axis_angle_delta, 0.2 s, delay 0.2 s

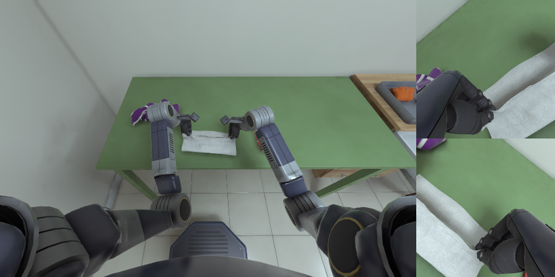R 523 -109 884, -16 13 -98, 98 11 -14, 0, tips 15 44 123, 22 52 126, 3 46 125, -12 47 122, -28 88 110. L 539 91 884, -17 -13 -98, -97 19 14, 0, tips 14 -45 123, 22 -51 126, 2 -46 125, -13 -46 122, -27 -87 110. Base. Head 0 56. Camera 105 -1 1490, 56 0 -83, 0 -100 0

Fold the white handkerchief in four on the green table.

right position: 1.7 -0.1 -1.4; rotation: 0.01 0.97 -0.24 4.1; thumb: 0.4 2.9 -1.7; index: -0.4 -2.2 -1.1; middle: 0.2 -0.8 -0.5; ring: 0.0 0.1 0.0; little: 0.0 0.1 0.0
left position: 1.7 0.0 -1.3; rotation: 0.14 0.95 0.27 3.7; thumb: 0.5 -3.0 -1.7; index: -0.3 2.2 -1.0; middle: 0.3 0.9 -0.5; ring: 0.0 -0.1 0.0; little: -0.1 0.0 0.0
base: 0.0 0.0 0.0
